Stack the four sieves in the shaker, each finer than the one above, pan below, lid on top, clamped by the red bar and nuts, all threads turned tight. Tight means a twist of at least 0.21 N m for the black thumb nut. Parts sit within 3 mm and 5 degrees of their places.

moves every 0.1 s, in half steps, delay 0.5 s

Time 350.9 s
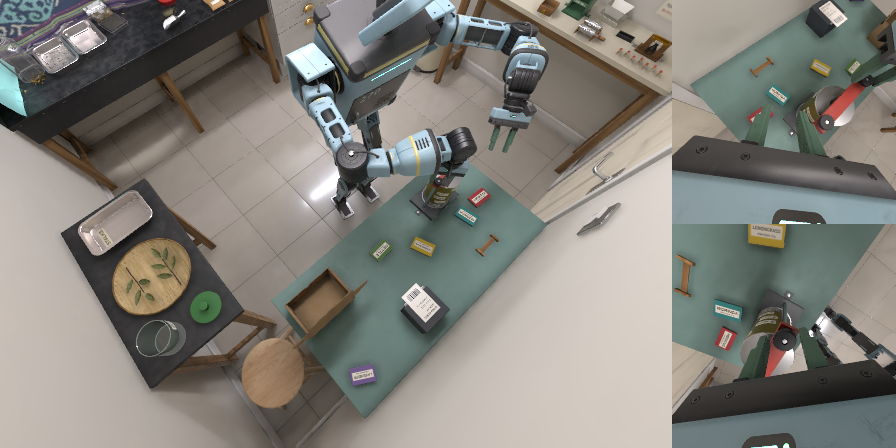C568 R585735382500600500400500503044e509692376 L634721403487576437402500521035e664698509

R500500500500390500500
R500500500500390500500
R500500500500388500500
R500500500500388500500
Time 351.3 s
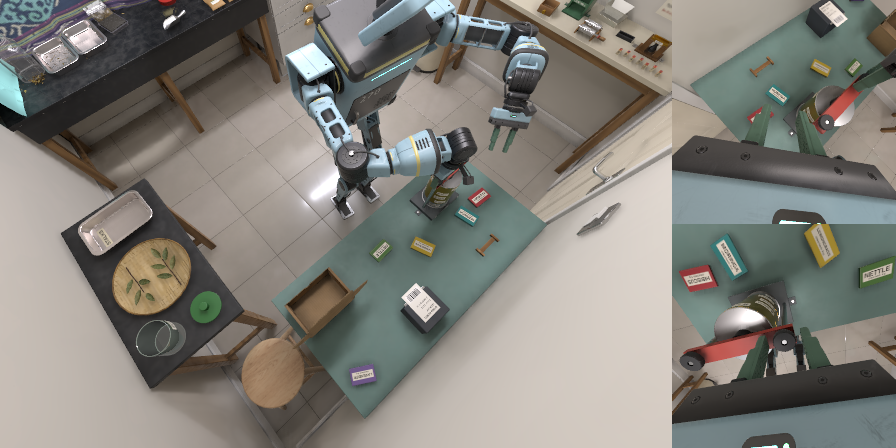C568 R585735382500600500430500429045e509692376 L634721403486576437402500521035e664698509

R500500500500388500500
R500500500500390500500
R500500500502390499500
R500500500502388499500
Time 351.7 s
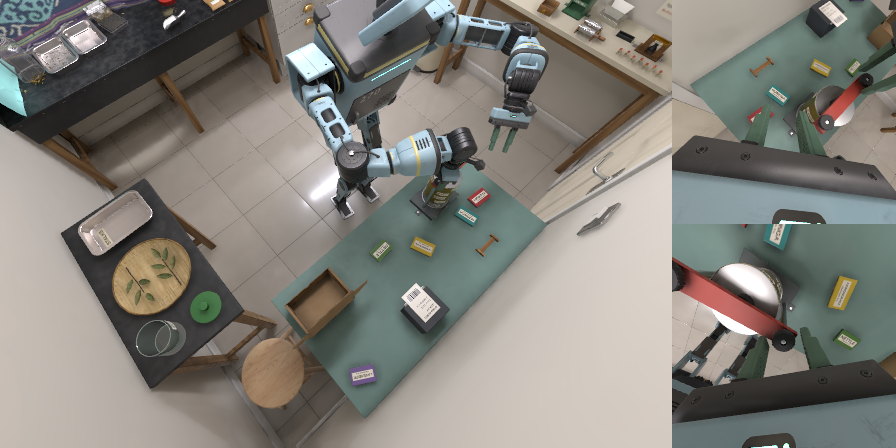C568 R585734382500600500506500400045e509692376 L634721403486576437402500521035e664698509

R500500500500396500500
R500500500500436500500
R500500500500478500500
hold
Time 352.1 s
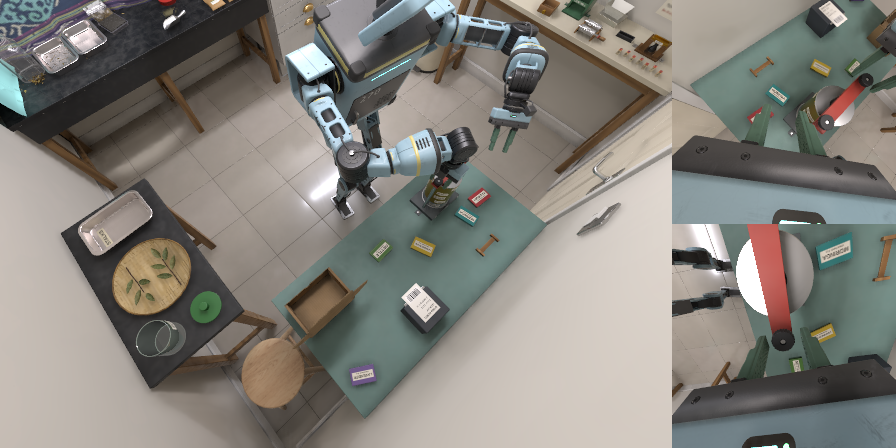C568 R585734382500600500579500438045e509692376 L634721403486576437402500521035e664698509

R500500500500500500472
hold
hold
hold
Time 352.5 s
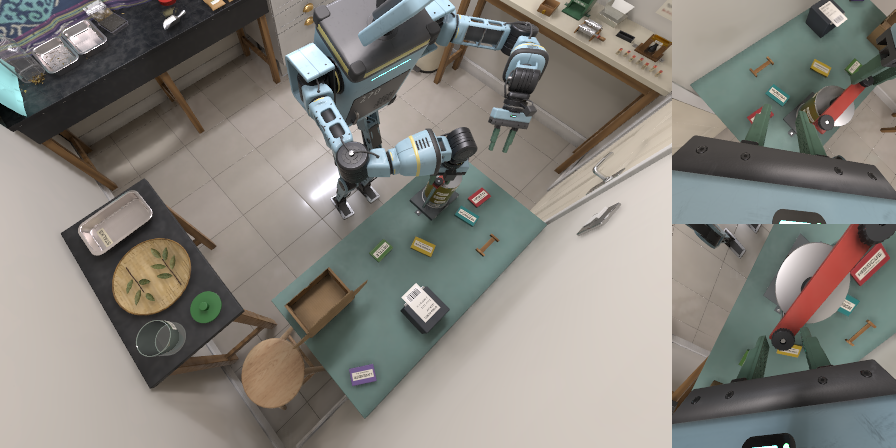C568 R585734382500600500600500503045e509692376 L634721403486576437402500521035e664698509

R501500502500504500500
R501500502500522500500
R501500502500544500500
R503500501500554500500
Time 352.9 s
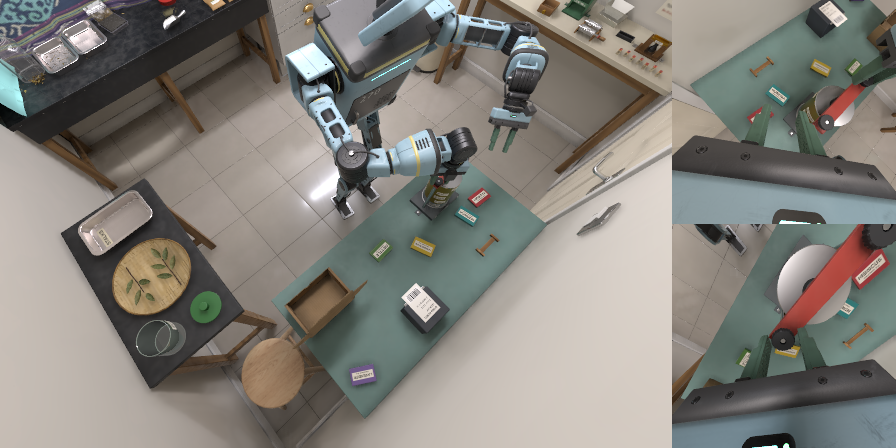C568 R585734382500600500600500504031e509692376 L634721403486576437402500521035e664698509

R503500501500554500500
R503500501500554500500
R503500501500554500500
R503500501500554500500
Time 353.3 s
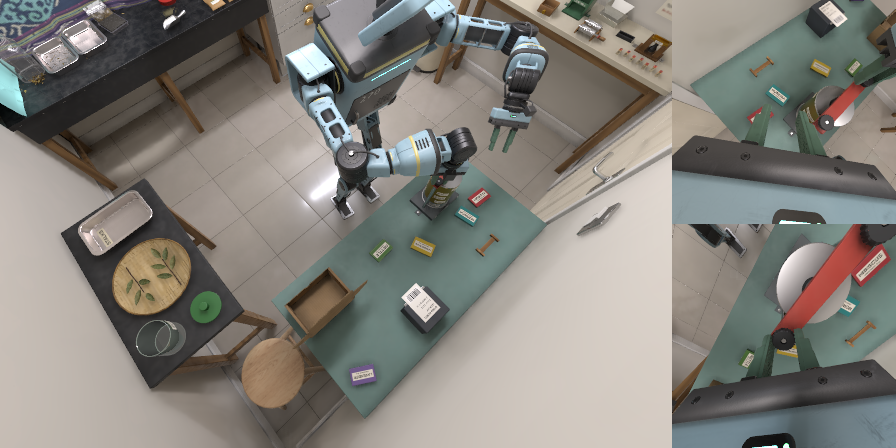C568 R585734382500600500600500497029e509692376 L634721403487576437402500521035e664698509

R503500501500554500500
R503500501500554500500
R503500501500556500500
R503500501500556500500
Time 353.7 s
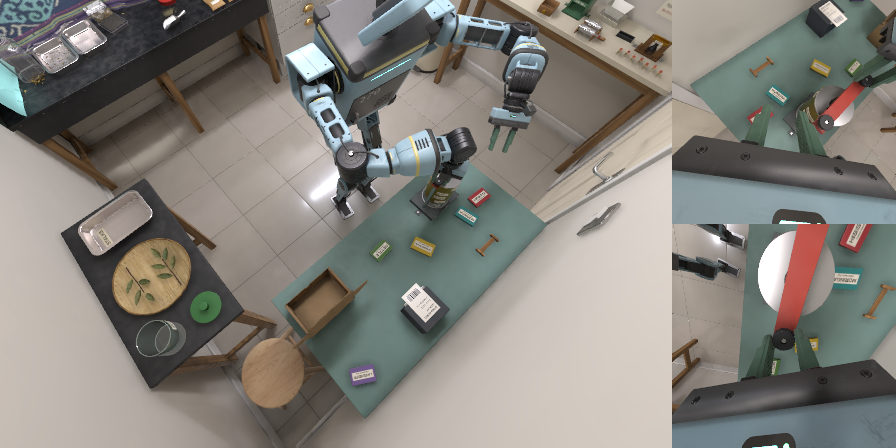C568 R585734382500600500591500459029e509692376 L634721403487576437402500521035e664698509

R503500501500554500500
R503500501500554500500
R503500501500554500500
R503500501500554500500
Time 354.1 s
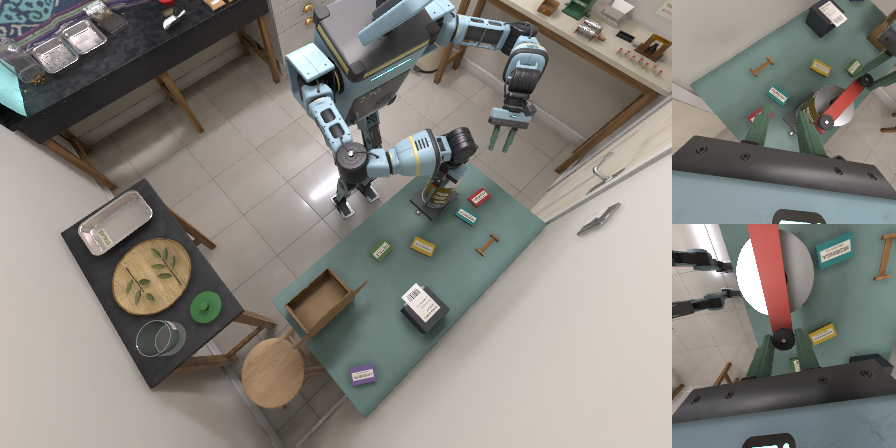C568 R585735382500600500568500426029e509692376 L634721403487576437402500521035e664698509

R503500501500554500500
R504500499500556500500
R503500498500556500500
R503500498499554498500
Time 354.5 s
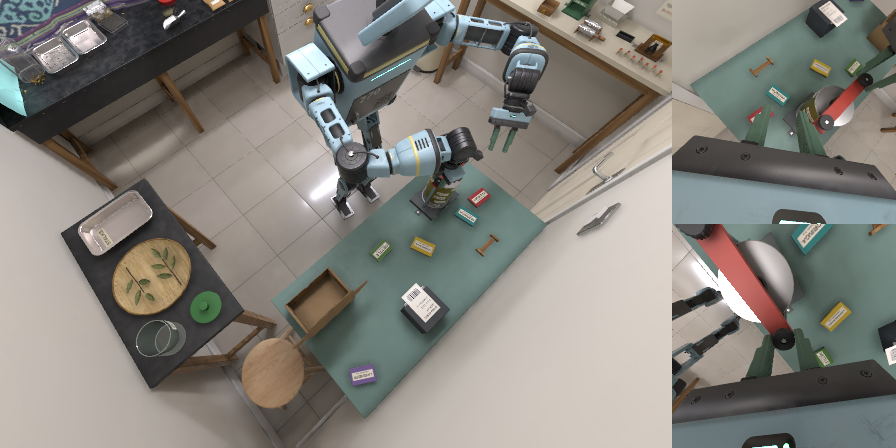C568 R585735382500600500533500405029e509692376 L634721403487576437402500521035e664698509

R503500498499554498500e497492499
R503500498500554500500
R503500498500554500500
R503500498499556498500
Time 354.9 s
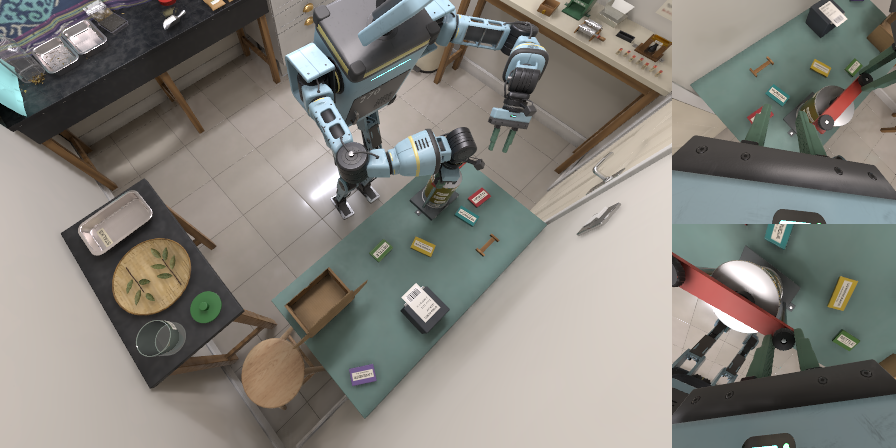C568 R585735382500600500492500400029e509693376 L634721403487576437402500521035e664698509

R503500498499556498500
R503500498500554500500
R503500498500554500500
R503500498499556498500
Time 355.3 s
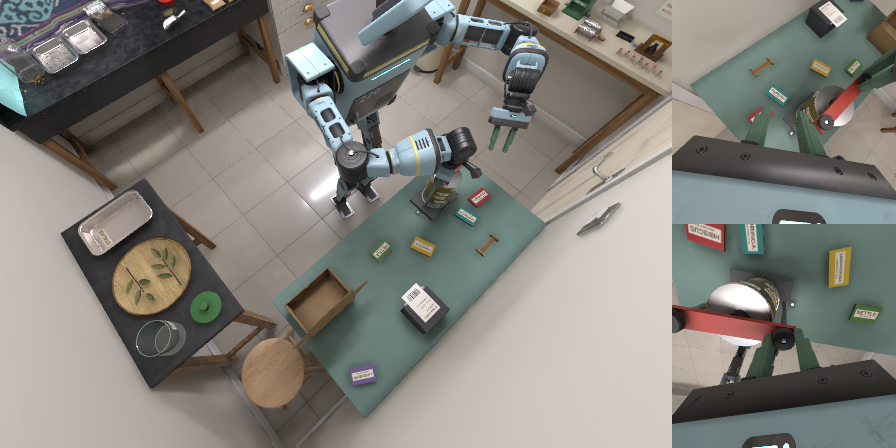C568 R585735382500600500454500411029e509692376 L634720403487576437402500521035e664698509

R502500499499554498500
R500500500500540500500
R501500502500526500500
R501500502500520500500
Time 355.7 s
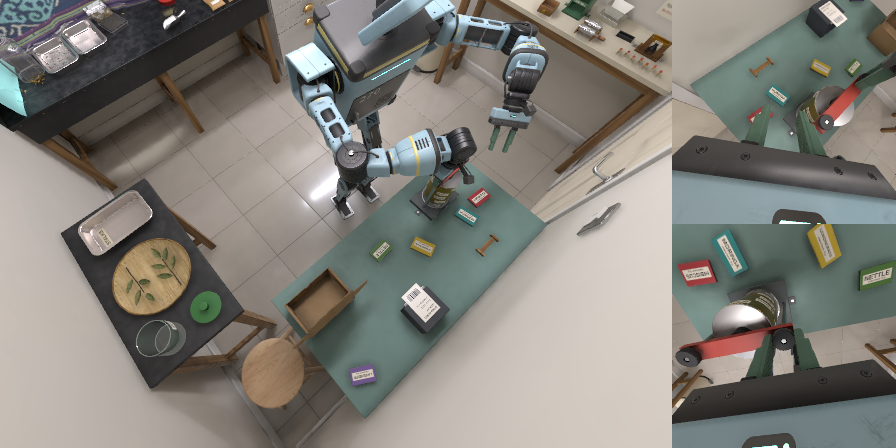C568 R585735382500600500423500437029e509692376 L634721403487576437402500521035e664698509

R501500502500518500500
R501500502500518500500
R500500500500496500500
R500500500500488500500
